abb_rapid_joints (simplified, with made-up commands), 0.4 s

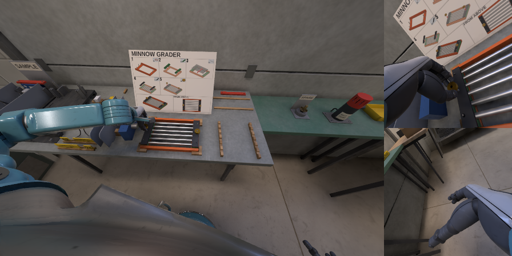R joints -29 74 -54 124 -49 -76 -132, 212 -399 783, 84 22 -49, 0 -91 -42, 96, tips 15 -12 123, 21 106 124, 4 106 125. L joints 42 73 -56 134 28 -84 90, 415 346 915, 3 1 -100, -87 -50 -3, 18, tips 15 -29 124, 24 -62 126, 7 -61 125. Torso joints 320. Base. Head 18 52. Camera 135 24 1368, 58 19 -79, 32 -95 0
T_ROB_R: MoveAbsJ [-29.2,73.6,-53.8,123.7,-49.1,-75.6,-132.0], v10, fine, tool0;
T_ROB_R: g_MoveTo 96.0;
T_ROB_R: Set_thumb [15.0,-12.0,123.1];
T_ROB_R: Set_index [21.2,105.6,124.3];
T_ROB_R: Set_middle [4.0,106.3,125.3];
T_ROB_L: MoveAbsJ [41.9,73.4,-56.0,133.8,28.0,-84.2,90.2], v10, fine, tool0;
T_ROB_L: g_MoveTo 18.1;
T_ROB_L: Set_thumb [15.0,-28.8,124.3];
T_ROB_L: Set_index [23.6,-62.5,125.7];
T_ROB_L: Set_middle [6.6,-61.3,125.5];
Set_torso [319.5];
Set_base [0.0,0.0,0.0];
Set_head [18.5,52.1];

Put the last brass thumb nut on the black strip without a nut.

T_ROB_L: MoveAbsJ [41.1,73.1,-56.5,133.2,26.7,-83.5,90.6], v20, fine, tool0;
T_ROB_L: g_MoveTo 3.1;
T_ROB_L: Set_thumb [16.9,-44.5,120.0];
T_ROB_L: Set_index [22.8,-54.1,123.5];
T_ROB_L: Set_middle [6.2,-55.1,122.9];
Set_base [-0.1,-0.1,0.0];
Set_head [18.4,52.1];
